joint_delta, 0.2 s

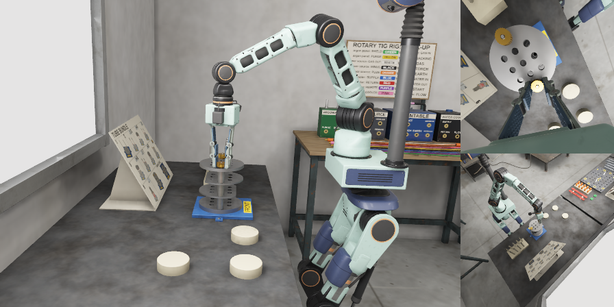R joints -45 33 -28 90 18 62 119, 510 221 1038, -1 1 -100, -95 30 1, 28. Torso joints 396. Base. Camera 476 1469 1360, 1 -97 -23, -100 -1 4

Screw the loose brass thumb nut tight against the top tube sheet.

R499501498499501501509472 B500500500
